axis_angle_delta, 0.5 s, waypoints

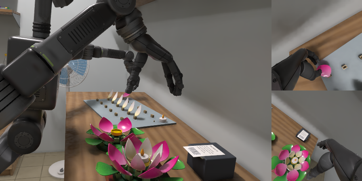R 329 -461 303, 0 0 -100, 100 0 0, 96, tips 15 -12 123, 21 106 124, 4 106 125, -13 107 122, -28 104 102. L 535 590 89, -34 -7 -94, -92 -20 35, 22, tips 15 -29 124, 24 -65 125, 6 -65 125, -10 -41 66, -21 -39 60. Base. Camera 129 -1041 425, 26 94 -21, 97 -25 6

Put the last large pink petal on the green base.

right position: 0.0 0.0 0.0; thumb: 0.0 0.0 0.0
left position: -0.4 -0.1 -2.1; rotation: 0.52 -0.84 0.17 0.3; gripper: 2.3; thumb: 0.0 0.1 0.0; index: 0.0 0.0 0.0; middle: 0.0 0.0 0.0; ring: 0.0 0.0 -0.1; little: 0.0 0.0 0.0
base: 0.0 0.0 0.0
